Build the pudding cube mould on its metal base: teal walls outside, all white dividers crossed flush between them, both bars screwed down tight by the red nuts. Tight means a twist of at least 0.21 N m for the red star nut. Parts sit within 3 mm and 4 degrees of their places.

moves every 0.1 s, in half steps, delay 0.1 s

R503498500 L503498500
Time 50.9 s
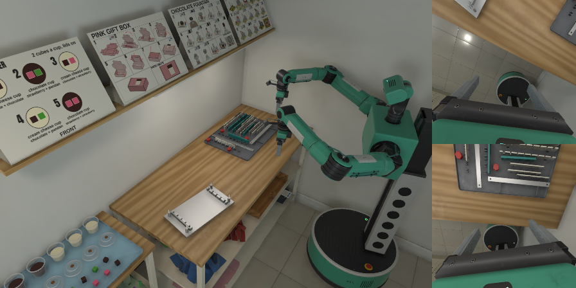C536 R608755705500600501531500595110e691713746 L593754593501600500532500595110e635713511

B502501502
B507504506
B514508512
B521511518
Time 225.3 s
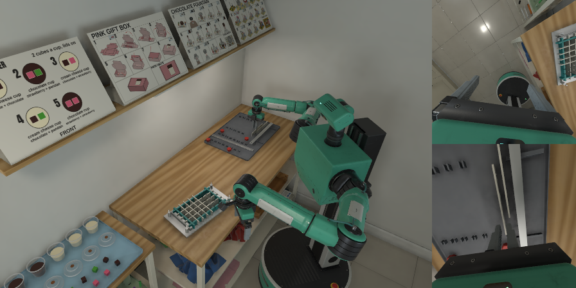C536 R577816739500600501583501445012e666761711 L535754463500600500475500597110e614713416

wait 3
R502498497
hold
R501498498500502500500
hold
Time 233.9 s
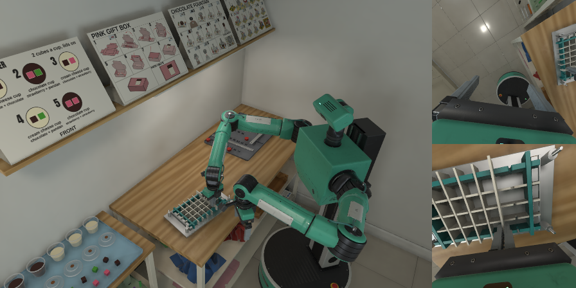C536 R505818551499600500570500571003e527740639 L535754463500600501475500597110e615713416

R502514501
R500512503
R500510503
R502506501
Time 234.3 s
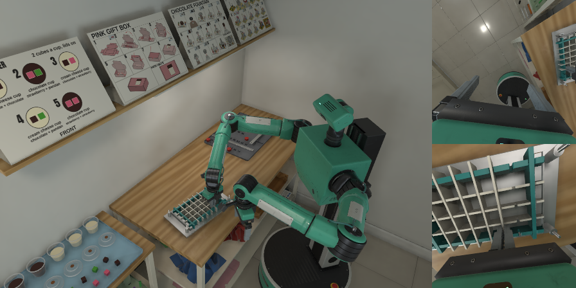C536 R504822551499600500570500571003e527742639 L535754463500600501475500597110e615713416

hold
hold
R502502501499500502512
hold
hold
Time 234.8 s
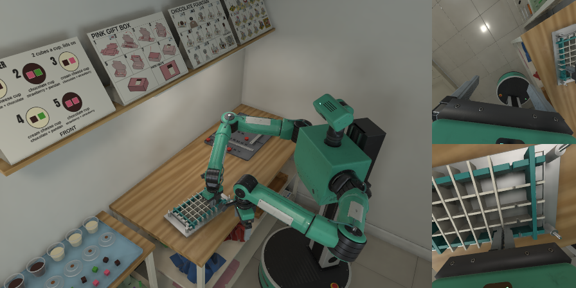C536 R504822551499600500570501571009e527743639 L535754463500600501475500597110e615713416

hold
R502482501
R502456501
R509438515500502500500
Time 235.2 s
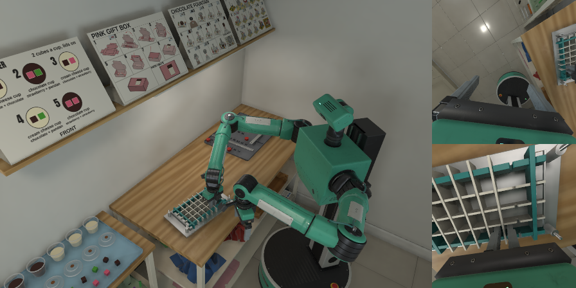C536 R504821551499600500570501571015e527742639 L535754463500600501475500597110e615713416

R520432542500508500500
R532444569501514498497
R540466588501516498500
R543486593500518500500e535488591
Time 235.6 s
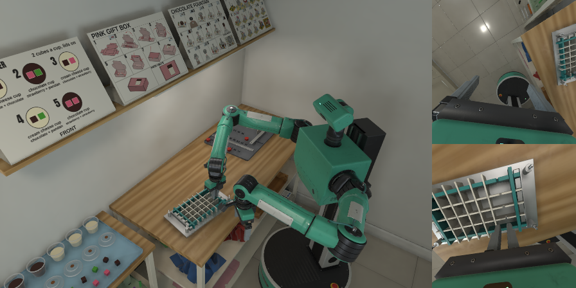C536 R508808560499600500574501567012e530736649 L535754462500600501475499597110e615713416

R545494597501520498500e540492594
R547498599501520498500e546500593
R547498599501520498500e551504590
R547500599501520498500e557506586
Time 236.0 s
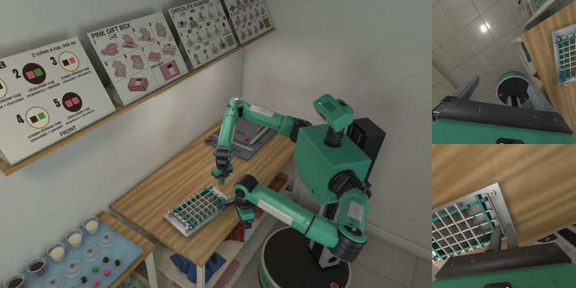C536 R517806580498600500583501556012e538734670 L535754463500600501475500597110e615713416

R545500597501518498500e564506587
R544498596501518498500
R545498597501520498500
R545498597500520500500
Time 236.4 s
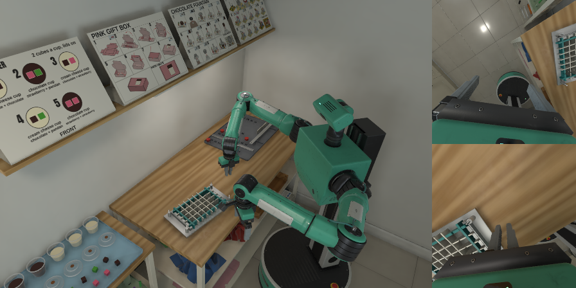C536 R526806602499600500590501543012e553735690 L535754463500600501475500597110e614713416

R545500597500518500500
R546500596501518498500
R543498593501518498500
R543498593500520500500
